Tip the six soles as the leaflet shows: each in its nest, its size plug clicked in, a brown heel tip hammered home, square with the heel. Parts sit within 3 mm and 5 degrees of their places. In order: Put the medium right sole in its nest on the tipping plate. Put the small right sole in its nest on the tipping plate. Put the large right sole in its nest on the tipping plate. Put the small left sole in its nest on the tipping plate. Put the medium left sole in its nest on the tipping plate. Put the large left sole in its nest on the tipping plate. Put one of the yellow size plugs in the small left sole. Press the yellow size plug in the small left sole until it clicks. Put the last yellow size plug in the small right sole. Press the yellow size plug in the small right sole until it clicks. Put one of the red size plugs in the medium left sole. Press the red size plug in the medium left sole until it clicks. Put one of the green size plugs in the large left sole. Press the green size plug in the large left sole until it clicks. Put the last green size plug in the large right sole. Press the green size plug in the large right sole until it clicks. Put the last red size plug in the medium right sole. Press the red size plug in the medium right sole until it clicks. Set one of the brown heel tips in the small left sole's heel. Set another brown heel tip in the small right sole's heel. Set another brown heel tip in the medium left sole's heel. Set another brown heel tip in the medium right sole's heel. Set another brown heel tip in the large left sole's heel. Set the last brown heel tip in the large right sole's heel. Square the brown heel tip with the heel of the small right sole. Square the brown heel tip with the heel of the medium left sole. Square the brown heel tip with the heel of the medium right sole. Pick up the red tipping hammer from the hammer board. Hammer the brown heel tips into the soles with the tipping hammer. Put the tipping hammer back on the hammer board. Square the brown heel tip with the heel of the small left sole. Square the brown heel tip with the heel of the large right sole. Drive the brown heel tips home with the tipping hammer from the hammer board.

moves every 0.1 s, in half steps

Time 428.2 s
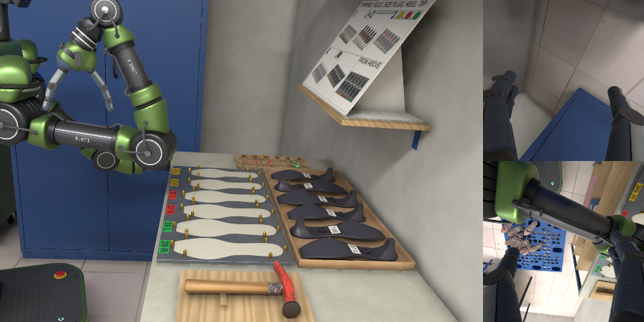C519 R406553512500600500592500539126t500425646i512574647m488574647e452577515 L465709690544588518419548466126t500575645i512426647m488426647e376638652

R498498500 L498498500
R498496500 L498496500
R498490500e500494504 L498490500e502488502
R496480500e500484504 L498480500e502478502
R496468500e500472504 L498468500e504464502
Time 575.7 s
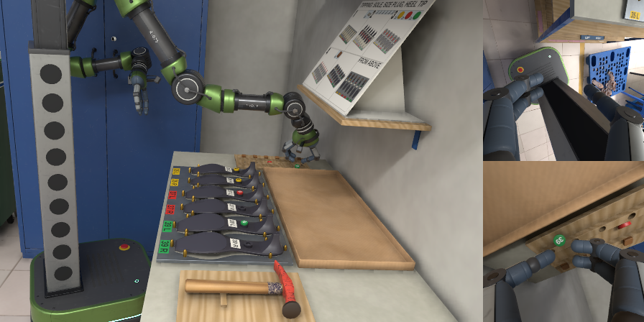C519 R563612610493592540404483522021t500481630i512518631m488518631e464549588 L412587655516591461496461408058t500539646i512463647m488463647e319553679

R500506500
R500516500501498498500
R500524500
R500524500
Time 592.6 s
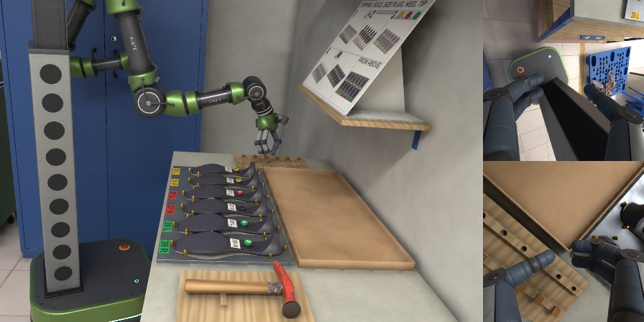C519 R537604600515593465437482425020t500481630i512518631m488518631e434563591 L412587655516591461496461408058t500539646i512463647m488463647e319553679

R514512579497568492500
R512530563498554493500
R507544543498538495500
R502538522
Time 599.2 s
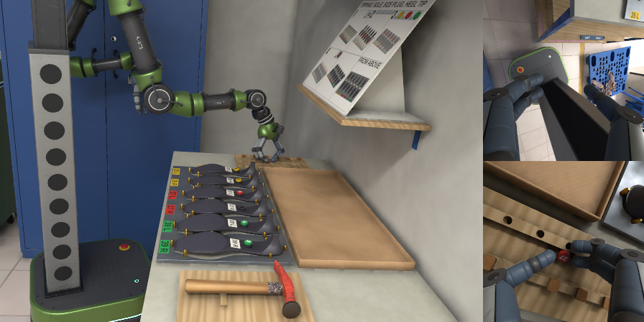C519 R538616613508591460418483445020t500481630i512518630m488518630e438561596 L412587655516591461496461408058t500539646i512463647m488463647e319553678

hold
hold
Rm500501501
Rt500505500i500495500m500496501
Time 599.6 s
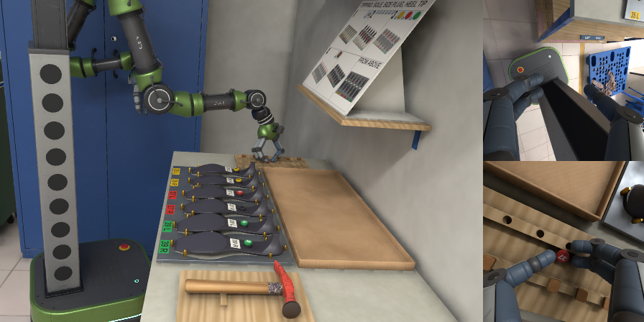C519 R538616613508591460418483445019t500481630i512518630m488517630e438561596 L412587655516591461496461408058t500539646i512463647m488463647e319553678

hold
Rt500505500i500495500m500495500
Rt500505500i500495500m500495500
Rt500501500i500495500m500499500
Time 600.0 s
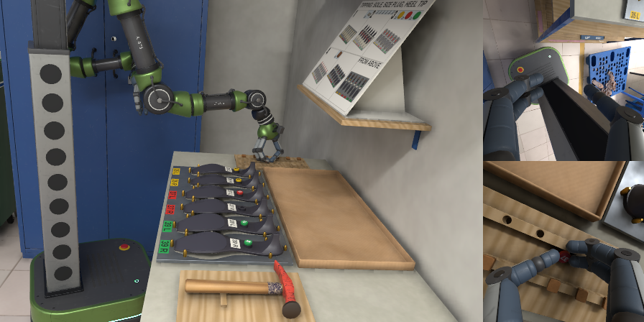C519 R538616613508591460418483445009t500487630i512512631m488514631e438561596 L412587655515591460496461408058t500539646i512463647m488463647e319553678

Ri500495500
Rt500499499i500495500m500500499
Ri500495500
Rt500503499i500500499m500497499
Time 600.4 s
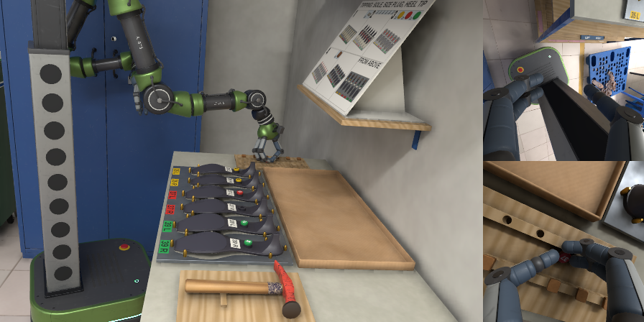C519 R538616613508591460418483445007t500486629i512506631m488515631e438561596 L412587655516591461496461408058t500539646i512463647m488463647e319553678

Rt500505498i500500498m500496498
R498492499i500501499
R498472499t500503499
R497450497502496501500
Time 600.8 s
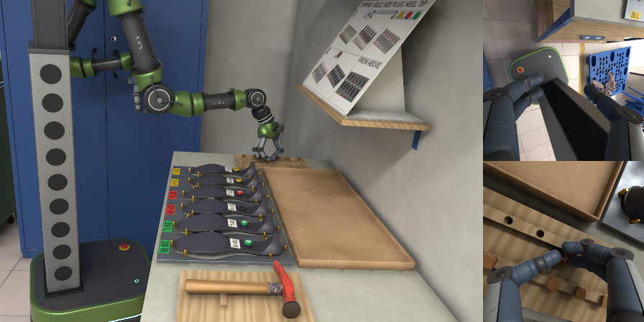C519 R538614613508591460418483445005t500489629i512507629m488514631e438561596 L412587655516591461496461408058t500539646i512463647m488463647e319553678

R495440485502480501500t500501500
R490444470503464503500
R485462456503448503500
R484478447504438506500
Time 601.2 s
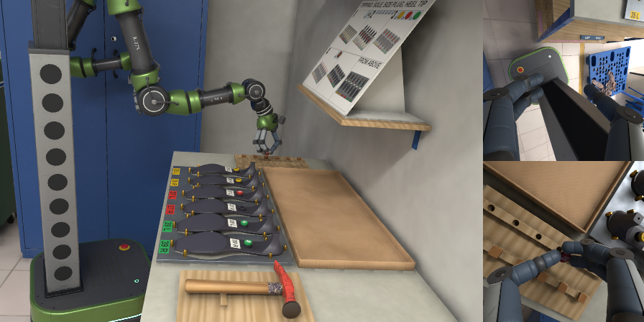C519 R537606608514592464431483430005t500488629i512507629m488514631e435562593 L412587655516591460496461408058t500539646i512463647m488463647e319553678

R483490444504432506500
R484496442505430504500
R483498444504430501500
R483496444504430500500
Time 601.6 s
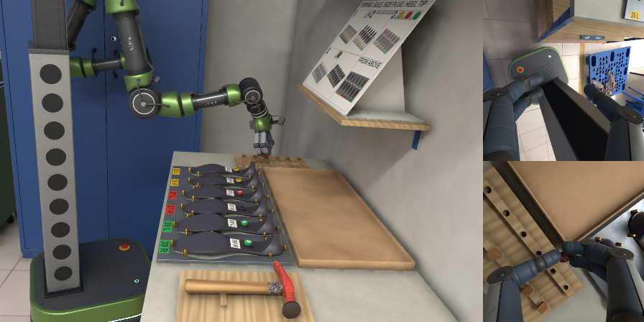C519 R534606599524593473463483409005t500488629i512507629m488514631e430564589 L412587655515591460496461408058t500539646i512463647m488463647e319553678

R483496444503428499500m500495498
R484496442501428496500
R484494442498430493500t500502499
R484494442495430490500
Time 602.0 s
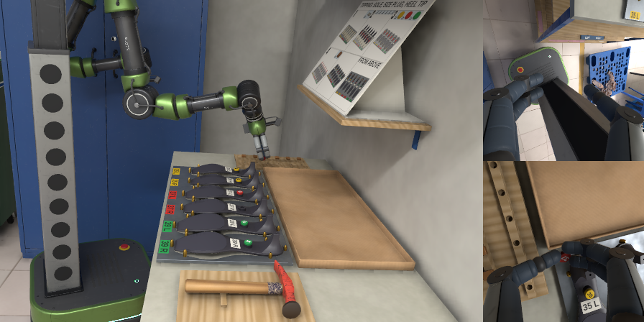C519 R532605590535593485500484401005t500488629i512507629m488514632e428564586 L412587655516591460496461408058t500539646i512463647m488463647e319553678

R483492444490432487500
R482490446487432484500t500501500m500496498
R482488448483434483500
R484488449480436479500
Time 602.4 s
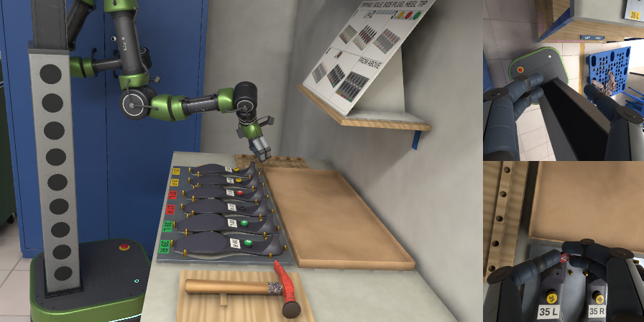C519 R530604582547588494535476409005t500488629i512507629m488514632e426564584 L412587655516591461496461408058t500539646i512463647m488463647e319553678

R483488450475440477500
R485490451470442478500
R483494450466442478500
R485500451462442481500
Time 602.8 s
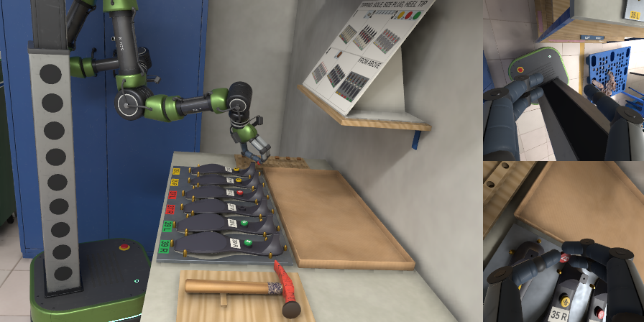C519 R528602574559581498557457430005t500488629i512507629m488514632e423565584 L412587655516591461496461408058t500539646i512463647m488463647e319553678

R483504450460444487500
R485504449459444490500
R485500449457446494500
R487494452458450497500
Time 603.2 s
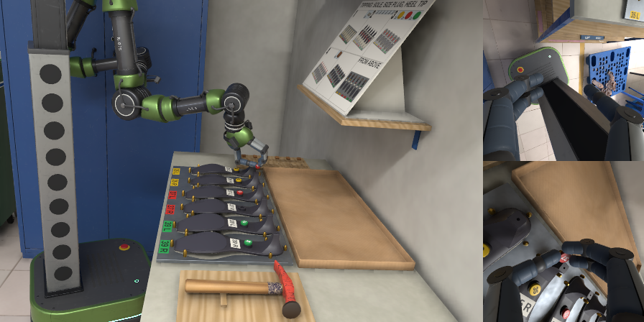C519 R526603566564577500571441462005t500488629i512507629m488514632e421565584 L412587655516591461496461408058t500539646i512463647m488463647e319553678

R490494466470464499500
hold
hold
hold
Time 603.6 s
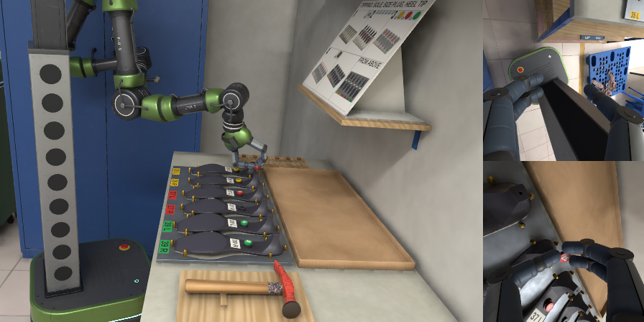C519 R525603562564577500575437477005t500488629i512507629m488514632e421565583 L412587655516591461496461408058t500539646i512463647m488463647e319553678

hold
R497498497497498501500
R494498483485484501500
R491498469473468504500
R488500454463454507500
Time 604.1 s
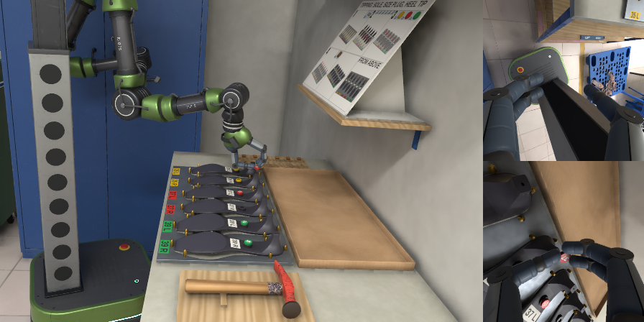C519 R524602560564577500576437486005t500488629i512507629m488514632e422565583 L412587655516591461496461408058t500539646i512463647m488463647e319553678

R487500450459448512500
R486504447460446519500
R486506447463446524500
R486508447465446529500m500495497
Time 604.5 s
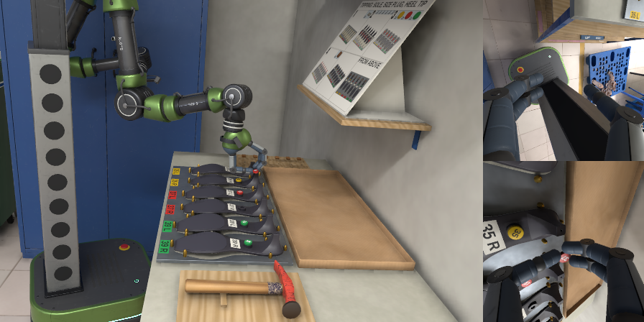C519 R522603552557582501580444523005t500488629i512507629m488514632e424564582 L412587655516591461496461408058t500539646i512463647m488463647e319553678

R488510448467446530500
R488506448469446531500t500502499i500499500
R488506448472444532500
R490502449476444534500
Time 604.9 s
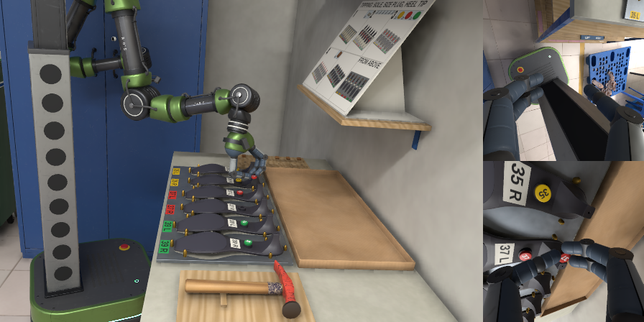C519 R520605544542591501575464555005t500488629i512506629m488514631e430563580 L412587655516591461496461408058t500539646i512463647m488463647e319553678

R489500451479444537500
R489498451484442537500
R489496451486440535500
R487496450490438532500
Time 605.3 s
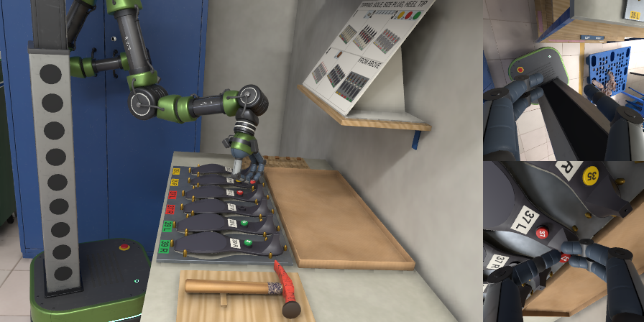C519 R519605537526597502561482577005t500488629i512506629m488514631e436562577 L412587655516591461496461408058t500539646i512463647m488463647e319553678

R487496450490438531500
R487498450492436527500
R488498448494434521500
R486498447495432517500
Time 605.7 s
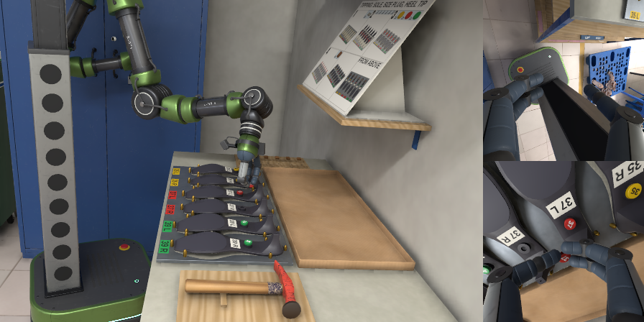C519 R517605527506600504528495596005t500488629i512506629m488514631e439560575 L412587655516591461496461408058t500539646i512463647m488463647e319553678

R484498447495432513500
R484498447495430507500
R484500447495430502500
R484504447496430500500
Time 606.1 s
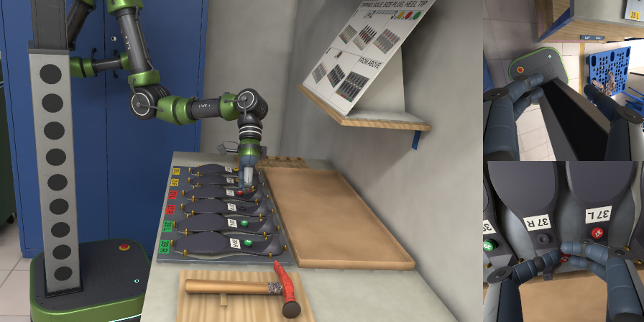C519 R514605519499600503490497599005t500488629i512506629m488514631e437561573 L412587655515591461496461408058t500539646i512463647m488463647e319553678

R485510449494434498500
R487526461497448497500
R489540472497466497500
R492536486499482497500t500501500i500501501
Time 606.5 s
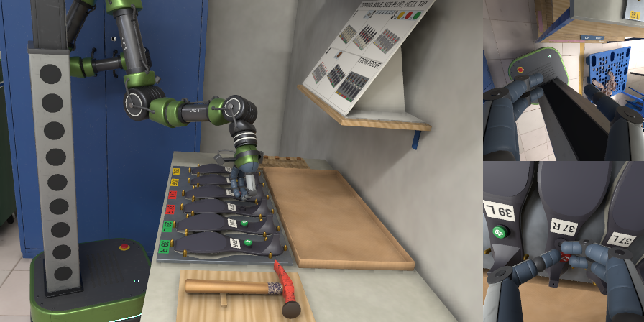C519 R513609512500600501460499592005t500488629i512506629m488514631e433562573 L412587655516591461496461408058t500539646i512463647m488463647e319553678

hold
hold
hold
hold
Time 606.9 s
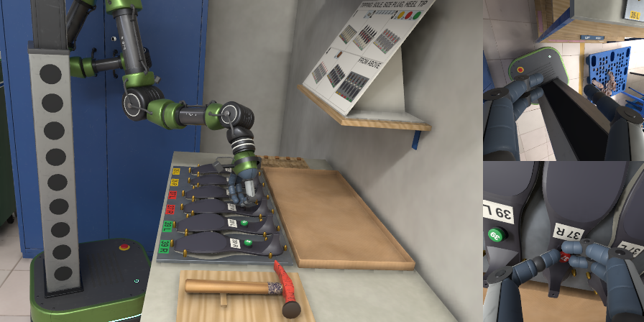C519 R512612511500600501457500590005t500488630i512506630m488514631e432562573 L412587655516591461496461408058t500539646i512463647m488463647e319553678

R498498499506500500500
R498498499514500501500
R497496497523498502500
R497496497529498503500
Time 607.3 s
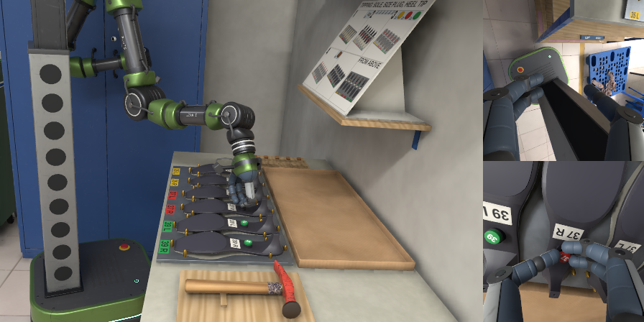C519 R512612511499600509457492590005t500488630i512506630m488514631e434561571 L412587655516591461496461408058t500539646i512463647m488463647e319553678

R496498499531498503500
R496500499527500502500
R496504499519500501500
R496506499
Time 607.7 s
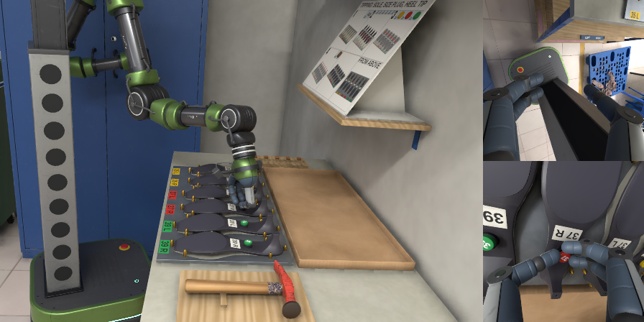C519 R512612510498597522456479588005t500488630i512506630m488514631e437560567 L412587655516591461496461408058t500539646i512463647m488463647e319553678

R497506501
hold
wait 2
Rm500497498
Rt500501500m500499499
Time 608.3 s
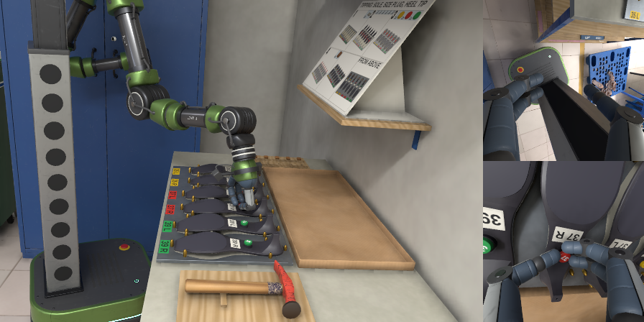C519 R512613511498597523456478587005t500488630i512506630m488514631e438559566 L412587655516591461496461408058t500539646i512463647m488463647e319553678

Rt500499500i500501500m500501500
Rt500497500i500503500m500502500
Rt500496500i500504500m500503500
Rt500495500i500507500m500505500
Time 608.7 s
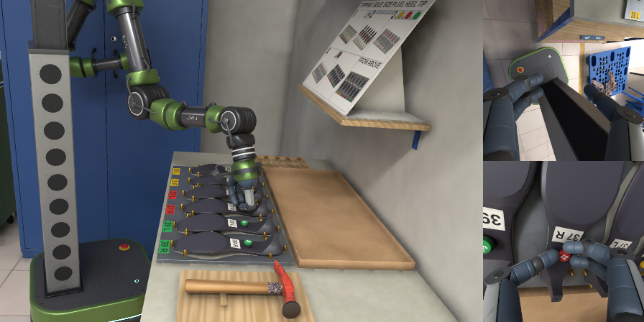C519 R512613511498597523456478587010t500485630i512509630m488516631e438559566 L412587655516591461496461408058t500539646i512463647m488463647e319553678

Rt500495500i500509501m500503500
Rm500501499
hold
Ri500502500
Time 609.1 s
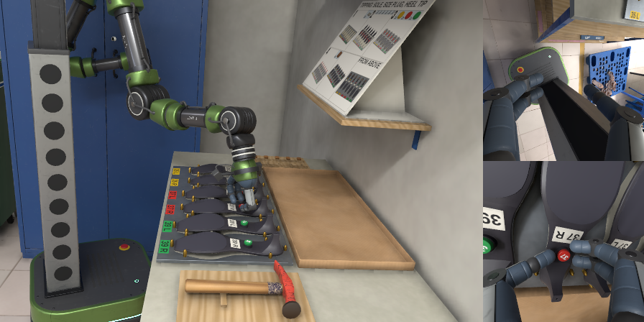C519 R512613511498597523456478587020t500480630i512517631m488518631e438559566 L412587655516591461496461408058t500539646i512463647m488463647e319553678

hold
R497490501
R497482501t500501500
hold
hold
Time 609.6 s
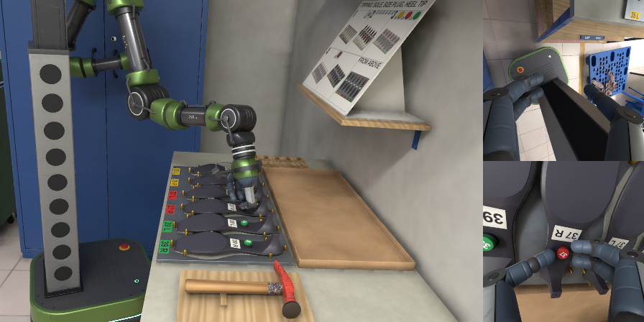C519 R512611511498597523456478587020t500481630i512518631m488518631e437559566 L412587655516591461496461408058t500539646i512463647m488463647e319553678

hold
hold
R498496506492500499500
R495496513483500500500
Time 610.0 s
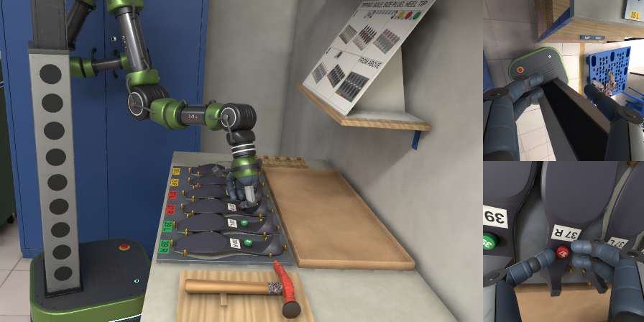C519 R512611511498598521456480588020t500481630i512518631m488518631e437560566 L412587655516591461496461408058t500539646i512463647m488463647e319553678

R494498521473502498500
R492498525467502498500
R491502522469500497500
R493508517475500497500
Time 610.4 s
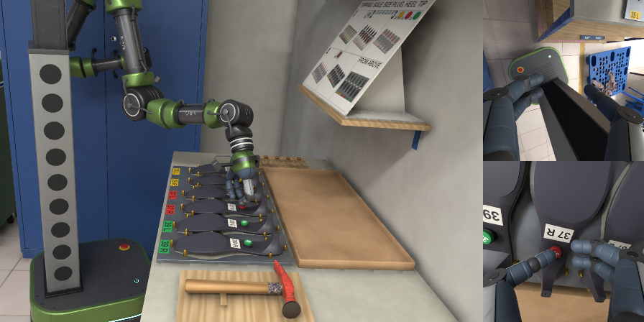C519 R511611514499600505457495590020t500481630i512518631m488518631e432562573 L412587655515591461496461408058t500539646i512463647m488463647e319553678

R496516509486500499500
R498522506
R499524502
R497526501t500499500
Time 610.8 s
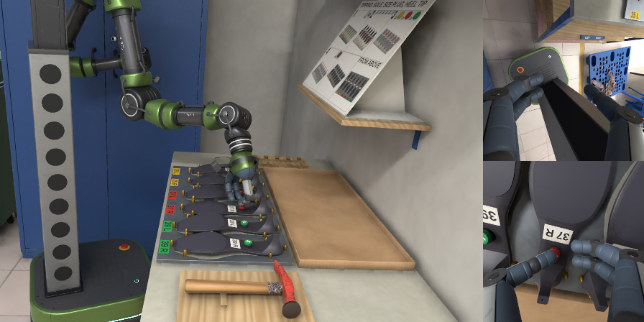C519 R511613514500600500457500590018t500483628i512518631m488518631e430563575 L412587655516591461496461408058t500539646i512463647m488463647e319553678

R497524503t500498501
Rt500496503
hold
Rt500495505
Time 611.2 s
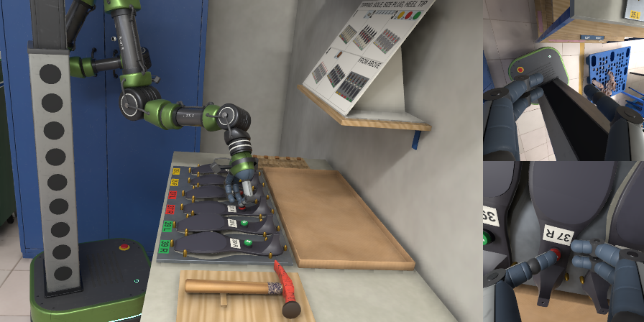C519 R511614514501600499457501590018t500483627i512518631m488518631e430563575 L411587655516591460496461408058t500539646i512463647m488463647e319553678

Rt500495505
hold
R497504503t500494506
R497482503
R497454503t500494506
R497424501
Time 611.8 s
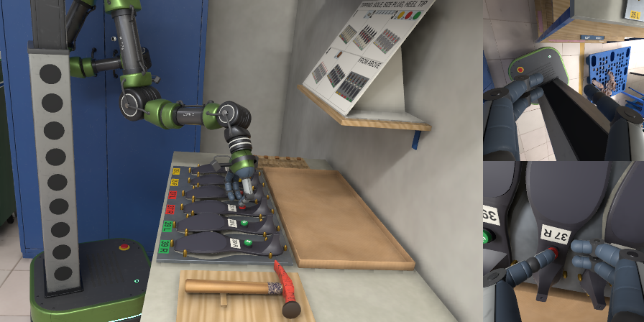C519 R511612515500600500457500590022t500479632i512518631m488518631e430563575 L412587655516591461496461408058t500539646i512463647m488463647e319553678

R498406499t500499501
R497408501500500500500t500503498
R497428501t500504497
R499456502t500503497
